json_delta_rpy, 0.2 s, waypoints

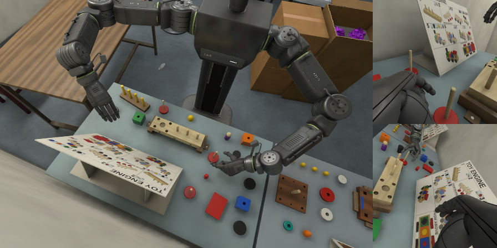R 507 -338 197, 0 0 -100, 58 82 0, 81, tips 13 -10 103, 18 89 104, 3 90 105, -11 90 102, -24 88 86. L 515 112 50, -41 -60 -69, -83 56 0, 42, tips 13 -2 105, 13 -76 106, 5 -36 63, -8 -34 56, -18 -33 50. Base. Camera 788 8 801, -45 -9 -89, -30 95 6

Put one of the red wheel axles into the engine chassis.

{"right": {"position": {"x": 0.1, "y": -0.2, "z": -0.1}}, "left": {"position": {"x": -1.4, "y": -3.6, "z": -7.6}, "grip": 0.51, "thumb": {"thumb_x": 0.0, "thumb_y": -0.1, "thumb_z": 0.0}, "index": {"index_x": 0.0, "index_y": -0.2, "index_z": 0.0}, "middle": {"middle_x": 0.0, "middle_y": 0.0, "middle_z": 0.1}, "ring": {"ring_x": 0.0, "ring_y": 0.0, "ring_z": 0.1}, "little": {"little_x": 0.2, "little_y": 0.0, "little_z": 0.1}}}
